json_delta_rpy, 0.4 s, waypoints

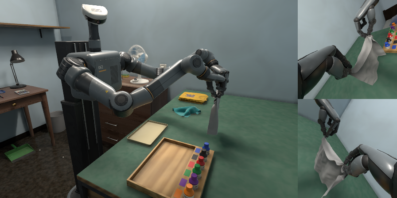R 702 95 277, 22 16 -96, 78 56 28, 0, tips 19 40 123, 25 60 123, 6 50 125, -14 43 56. L 709 277 274, 21 -18 -96, -73 63 -27, 0, tips 15 -36 123, 24 -49 124, 6 -50 123, -14 -43 56. Base. Camera 729 -789 536, -39 86 -33, 91 41 0

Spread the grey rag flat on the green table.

{"right": {"position": {"x": 0.0, "y": 0.1, "z": 0.0}, "rotation": {"roll": -0.6, "pitch": 0.0, "yaw": 0.3}, "thumb": {"thumb_x": -0.1, "thumb_y": 14.3, "thumb_z": -5.4}, "index": {"index_x": 0.0, "index_y": -4.1, "index_z": -1.1}, "middle": {"middle_x": 0.0, "middle_y": -11.2, "middle_z": -6.2}, "ring": {"ring_x": 0.2, "ring_y": -0.6, "ring_z": 0.3}}, "left": {"position": {"x": -0.3, "y": 0.0, "z": -0.3}, "thumb": {"thumb_x": 3.4, "thumb_y": -16.5, "thumb_z": -5.9}, "index": {"index_x": -1.1, "index_y": 10.3, "index_z": -4.3}, "middle": {"middle_x": 0.0, "middle_y": 4.1, "middle_z": -2.3}, "ring": {"ring_x": 0.2, "ring_y": 0.5, "ring_z": 0.5}}}
